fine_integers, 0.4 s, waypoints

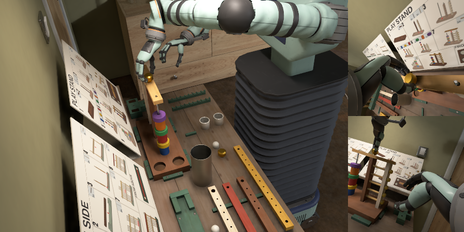R 418 -165 210, 46 54 -71, 86 -8 50, 46, tips 12 10 105, 18 69 105, 4 68 105. L 551 38 307, 0 -1 -100, -76 -65 1, 32, tips 12 -17 104, 18 -62 105, 4 -62 105. Base. Camera 691 941 882, -18 -75 -64, -95 30 -9
41825,-16509,20966,-19451,-21119,-11914,4602,1243,985,10457,1785,6853,10520,352,6842,10485,55061,3826,30685,28410,-13175,39,3189,1233,-1714,10395,1780,-6175,10516,376,-6152,10470,0,0,0

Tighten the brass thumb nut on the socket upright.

41830,-16484,20975,-19455,-21148,-11870,4531,1250,929,10458,1760,6805,10522,354,6842,10481,55044,3664,30784,30112,-8776,28,3210,1242,-1692,10397,1779,-6182,10513,375,-6142,10472,47,-41,-8
